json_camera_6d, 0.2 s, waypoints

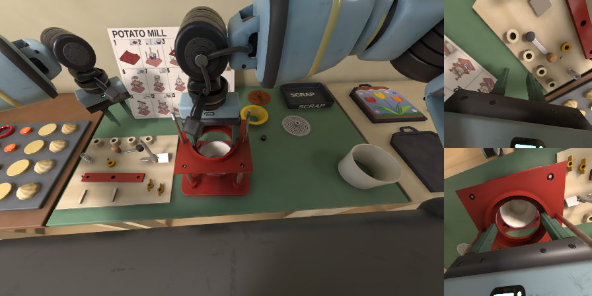R -21 -22 374, 2 58 82, -100 2 1, 93. L -326 -96 492, 1 55 83, -77 53 -34, 36. Base. Head -4 56. Camera 452, 0 -55 -83
{"right": {"position": [-0.021, -0.022, 0.374], "rotation": [0.009, 0.817, -0.576, -1.000, 0.020, 0.013], "gripper": 0.093}, "left": {"position": [-0.326, -0.096, 0.492], "rotation": [0.632, 0.641, -0.435, -0.775, 0.531, -0.343], "gripper": 0.036}, "base": [0.000, 0.000, 0.000], "head": [-0.065, 0.984]}

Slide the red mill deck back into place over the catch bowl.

{"right": {"position": [-0.021, -0.018, 0.377], "rotation": [0.009, 0.832, -0.555, -1.000, 0.005, -0.009], "gripper": 0.096}, "left": {"position": [-0.325, -0.096, 0.492], "rotation": [0.629, 0.643, -0.437, -0.778, 0.528, -0.341], "gripper": 0.037}, "base": [0.000, 0.000, 0.001], "head": [-0.065, 0.982]}
